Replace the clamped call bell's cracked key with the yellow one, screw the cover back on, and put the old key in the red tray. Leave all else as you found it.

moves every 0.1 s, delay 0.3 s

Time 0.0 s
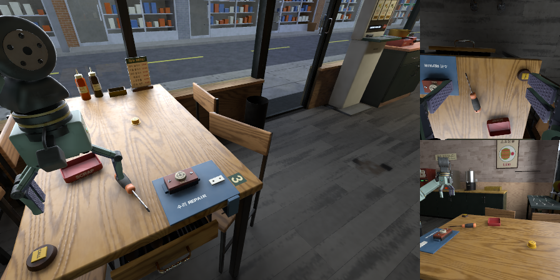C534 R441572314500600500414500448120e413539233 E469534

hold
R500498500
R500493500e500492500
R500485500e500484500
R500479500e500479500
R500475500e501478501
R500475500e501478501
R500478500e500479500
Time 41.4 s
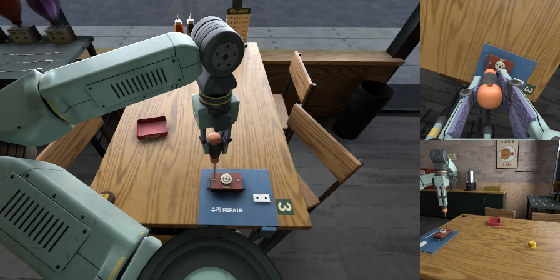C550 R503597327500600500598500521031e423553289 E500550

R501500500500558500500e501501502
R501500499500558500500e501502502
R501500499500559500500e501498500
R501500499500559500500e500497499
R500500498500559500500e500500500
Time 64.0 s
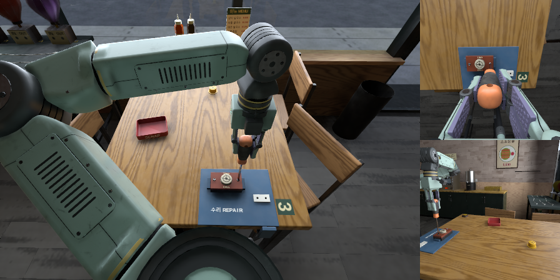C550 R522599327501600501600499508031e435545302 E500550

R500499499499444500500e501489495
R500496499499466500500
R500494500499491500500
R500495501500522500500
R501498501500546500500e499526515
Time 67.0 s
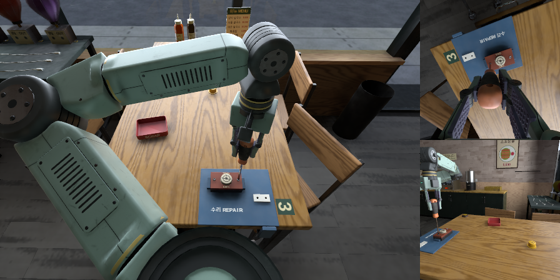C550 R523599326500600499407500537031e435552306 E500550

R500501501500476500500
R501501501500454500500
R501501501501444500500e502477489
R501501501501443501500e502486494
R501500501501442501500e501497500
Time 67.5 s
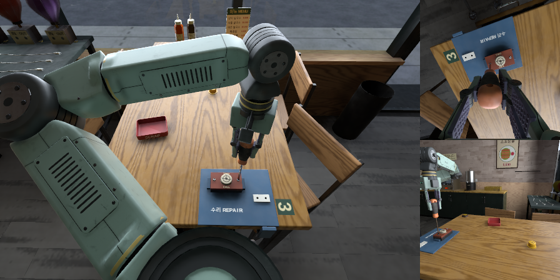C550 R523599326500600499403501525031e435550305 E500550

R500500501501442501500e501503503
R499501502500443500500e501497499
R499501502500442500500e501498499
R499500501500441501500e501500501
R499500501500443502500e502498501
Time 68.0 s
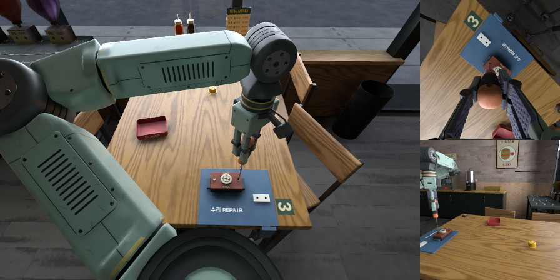C550 R523599326501600500431500427031e436545303 E500550

R499500501500444501500e502500502
R499500501500443501500e501497500
R498500501500443501500e502495499
R498500500500442501500e501501501
R498500500499441501500e501497499
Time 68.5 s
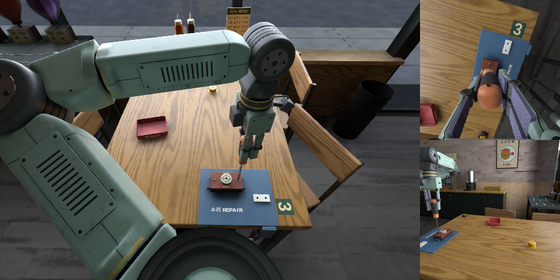C550 R523599327501600500532500405031e435545303 E500550

R498500500499442501500e501496499
R499500499499442501500e501501502
R499500499499442501500e501501502
R499500499499443500500e501499500
R499500499499442500500e500499499
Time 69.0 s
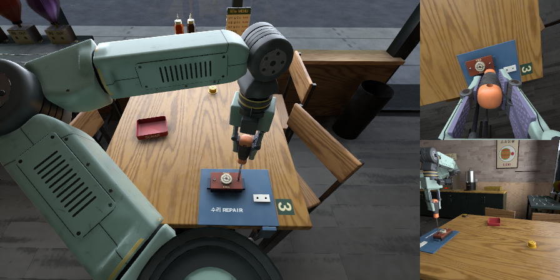C550 R522599327501600500599499483031e435544302 E500550

R500500498499443500500e501494497
R500499498499447500500e501492496
R500496499500466500500
R500493500500492500500e501500501
R500495501499522500500
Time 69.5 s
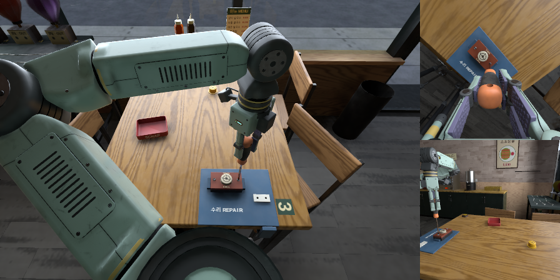C550 R522599327500600500561500579031e435543301 E500550

R500499501499546500500
R501500501500556500500
R501500501501558500500e502520511
R501500501500559500500e502513508
R501500501500558500500e501502502
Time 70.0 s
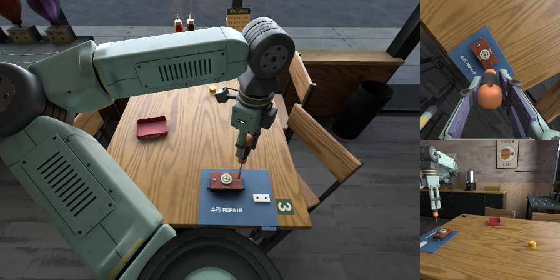C550 R522597327500600500565500576031e435547303 E500550

R501500501500558500500e501497500
R501500500500558500500e501500501
R502499499500558500500e500500501
R501500499500557500500e501504503
R501500499500558500500e500501501
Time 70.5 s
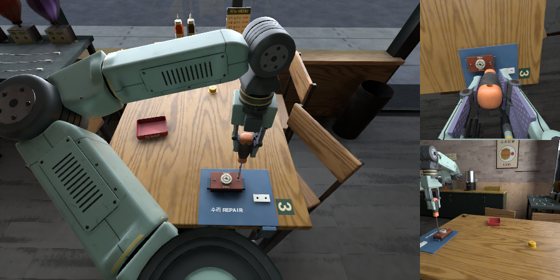C550 R522597327500600500597500477031e436552307 E500550

R501500500500558500500e500496499
R501499499500558500500e500501501
R500499499500558500500e500500500
R500500499500559500500e499497498
R500500499500559500500e499501500
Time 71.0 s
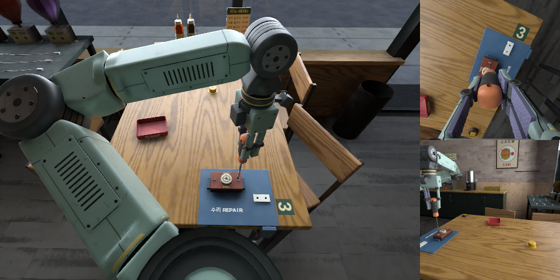C550 R523597327500600500524500403031e436553308 E500550

R500500498500559500500e499501500
R499500499500558500500e499501499
R499500499500557500500e499500499
R499500499500557500500e498497497
R499503500500559500500e499503500
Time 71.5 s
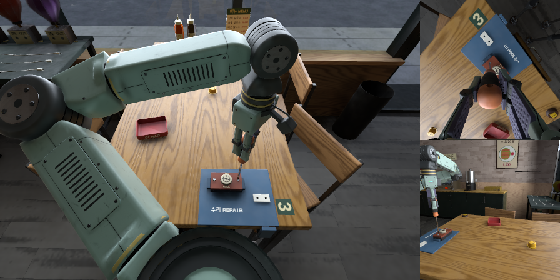C550 R523597326500600500418500443031e436553307 E500550

R499506500500551500500e498500498
R500505500500510500500e500486493
R501501500500467500500e500481491
R501500500501446500500
R501500501501441500500e502480491
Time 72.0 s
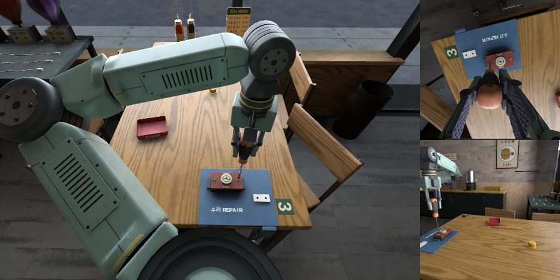C550 R523599326500600500405500531031e436553307 E500550

R500500501500442501500e502489496
R500500502500441501500e501499501
R500500501500441501500e501501502
R500500501500442501500e501499501
R499500501500442501500e501501502
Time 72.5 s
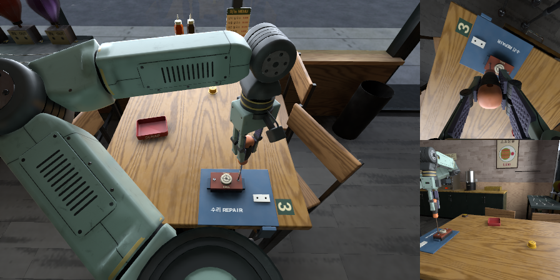C550 R523599326501600500415500448031e436544303 E500550

R499500501500442501500e501498500
R499500501500441501500e501495499
R498500501500442501500e501500501
R498500501500442501500e501502502
R498501501499441501500e501498500
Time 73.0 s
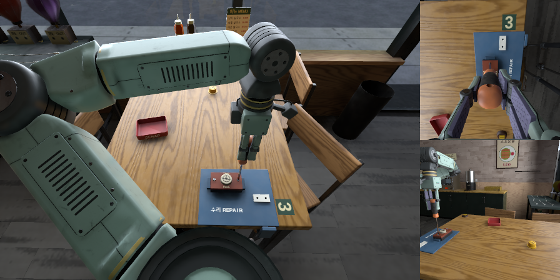C550 R523599327501600500518500402031e436544302 E500550

R499501500499441501500e501496499
R499500499500442501500e501498500
R499500499500441501500e500499500
R498501500499440500500e500503501
R499501499499442500500e500497498
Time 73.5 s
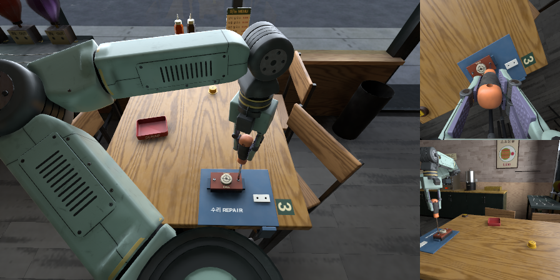C550 R523599327501600500592499461031e435544302 E500550

R499500499499442500500e500498499
R499500498499441500500e500502501
R500500499499445500500e501497499
R500500499500467500500
R500500499500487500500
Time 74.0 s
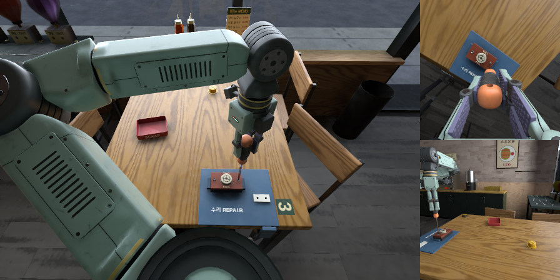C550 R522599327500600500577499563031e435544302 E500550

R500500500
hold
hold
R500497500
R500494500500504500500
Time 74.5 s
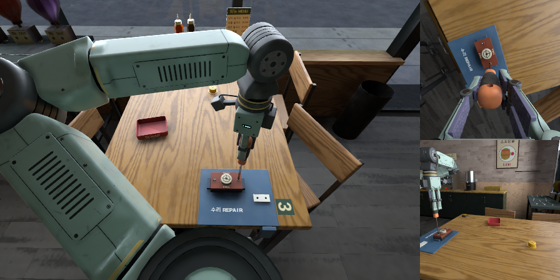C550 R522599327500600500534499594031e435542300 E500550

R500495501500524500500e500513508
R501499501500546500500e500527516
R501501501500556500500
R501500501500559501500e503518512
R501499501500558501500e503506506
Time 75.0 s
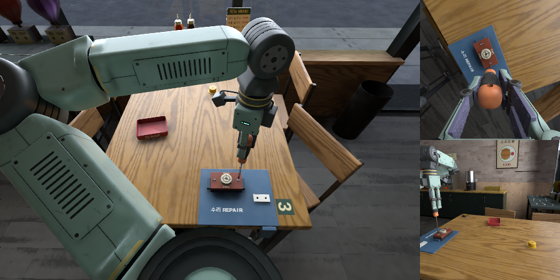C550 R522597327500600500548500587031e435544302 E500550

R501500501500558500500e501500501
R501500500500558500500e499500500
R501500500500557500500e501502502
R502500500500558500500e500498500
R502500500500559500500e501499501
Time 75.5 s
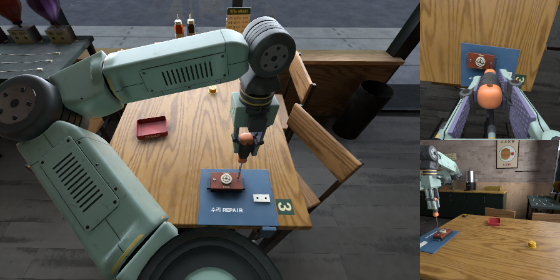C550 R522597327500600500599500487031e436553307 E500550

R501499499500558500500e499502501
R501500499500558500500e500501501
R500500499500558500500e500501500
R500500499500558500500e500499499
R500499499500559500500e498500499
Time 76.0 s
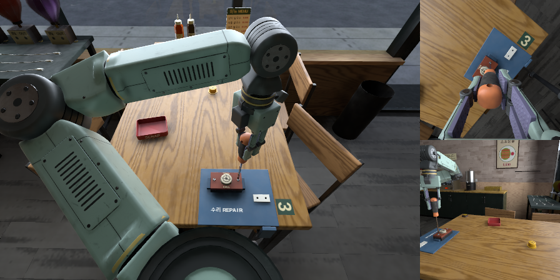C550 R523597327500600500545500411031e436553308 E500550

R500499498500560500500e500501501
R500500498500558500500e500498499
R499500499500559500500e500502500
R499500499500558500500e499503500
R499501500500558500500e500497498
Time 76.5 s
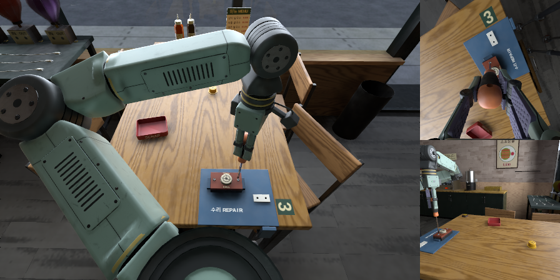C550 R523597326500600500442500419031e436553308 E500550

R499504500500559500500e499497497
R499505499500551500500e499499498
R500504500500510500500e499490495
R500501500500468500500e500485493
R501501501500447500500
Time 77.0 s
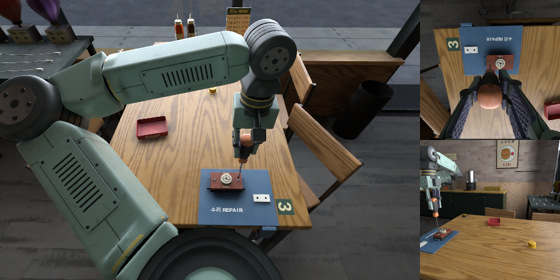C550 R523598326500600500401500515031e436553307 E500550

R501501501500443501500
R501500501500443501500e502486495
R500500501501443501500e501500501
R500500501500443501500e501501502
R499500501500444501500e501500501
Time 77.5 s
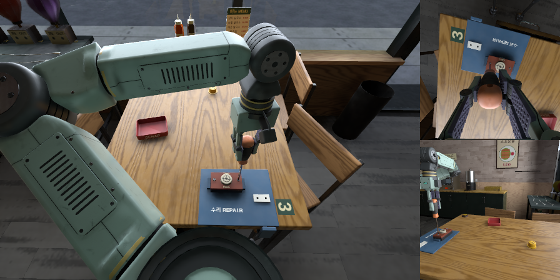C550 R523599326500600499405500469031e436545303 E500550

R499500501500443501500e501498500
R499500501500443501500e501496499
R499500501500443501500e501500501
R499500501500444501500e501498500
R499500501499444501500e501497500
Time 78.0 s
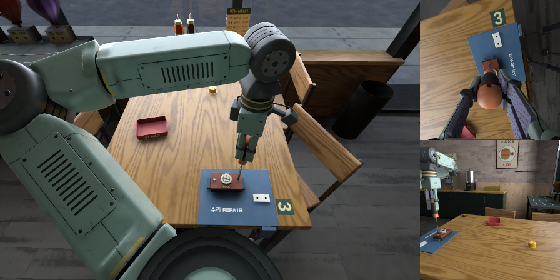C550 R523599327501600500482500402031e436545303 E500550

R498500501499442501500e500501501
R498500500500443501500e501497499
R498500500500444501500e501497499
R499500499499443501500e500502502
R499500499499443501500e501497500
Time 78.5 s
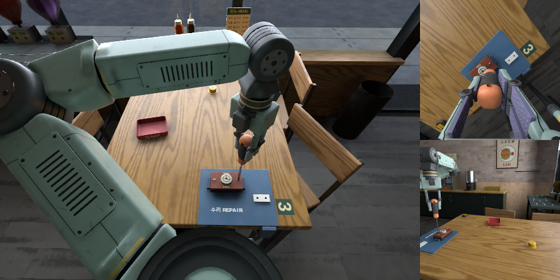C550 R523599327501600500577499437031e435545303 E500550

R499500499499443501500e501497500
R499500499499443500500e500502501
R499500499499443500500e501498499
R499500499499448500500e501494497
R500500499500467500500
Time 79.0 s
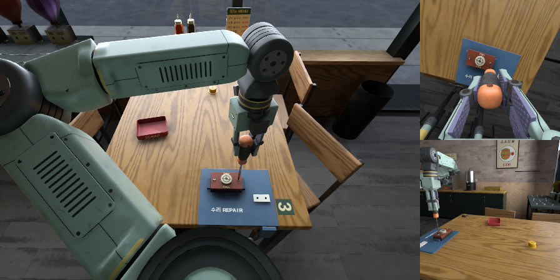C550 R522599327501600500593499537031e435544302 E500550

R500500499500488501500
hold
hold
R500501500499491500500
R500501500499482500500e501493496
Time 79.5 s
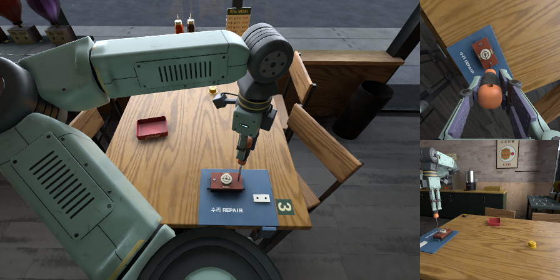C550 R522599327500600500545500589031e435542301 E500550

R500498500500486500500
R500495500500498500500
R500495501500522500500
R501498502500543500500e499524515
R501500502500552500500
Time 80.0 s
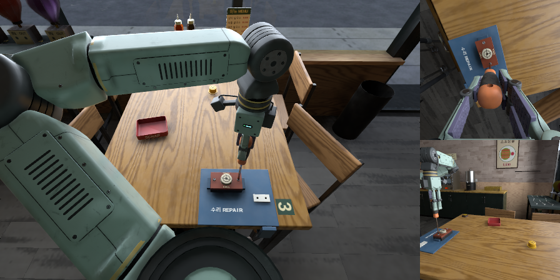C550 R522599327500600500529500596031e436540299 E500550

R501500501500555501500
R501500501500554501500
R502500501500554500500e501512507
R502500501500553500500e501499501
R502499500500553500500e501499501
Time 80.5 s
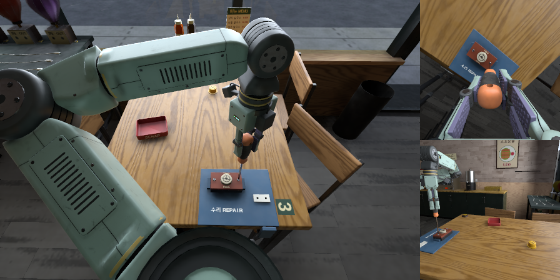C550 R522597327500600500590500543031e436553307 E500550

R502500499500553500500e501497500
R501500499500553500500e500503502
R501500499500554500500e499502501
R502500499500553500500e501502502
R501500499500554500500e500499500
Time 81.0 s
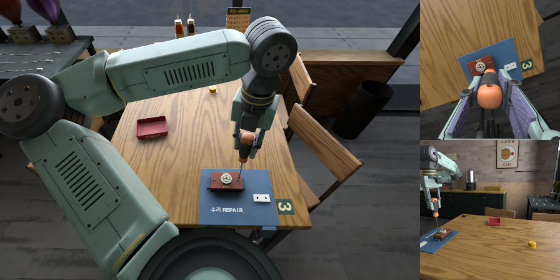C550 R523597327500600500584500446031e437553308 E500550

R501500499500554500500e498497498
R500503498500554500500e499502500
R500506498500546500500e498498497
R500504500500508500500e498484491
R500502501500469500500e498483491
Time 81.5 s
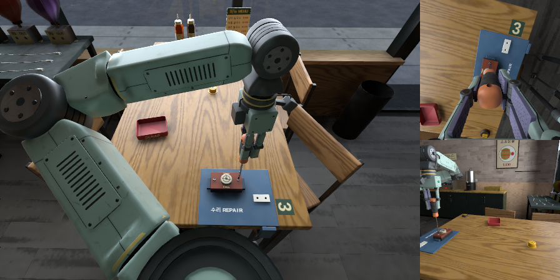C550 R524598327500600500509500400031e437553308 E500550

R500501502500450500500
R500501502500447500500e500481490
R499501501500446500500e500492495
R499501501500445500500e499500499
R498501501500446500500e499499498
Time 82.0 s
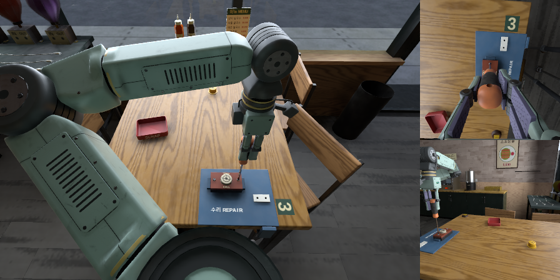C550 R524599327500600500514500401031e437546305 E500550

R498501501500446500500e498503500
R498501500500445500500e498501499
R499501500500445500500e499500499
R499501500500446500500e499501499
R499501499500446500500e499499498
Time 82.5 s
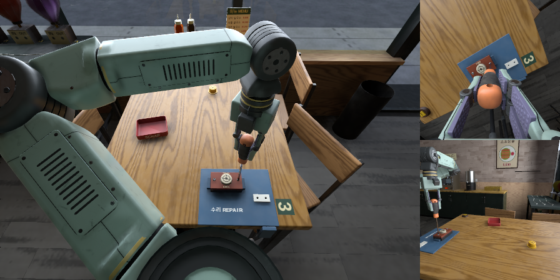C550 R523599328500600500595500469031e436544303 E500550

R498501499500446500500e498502499
R499501499500445500500e498500498
R499501499500445500500e499493495
R499501499500450500500e499498498
R500498499500468500500e499503501
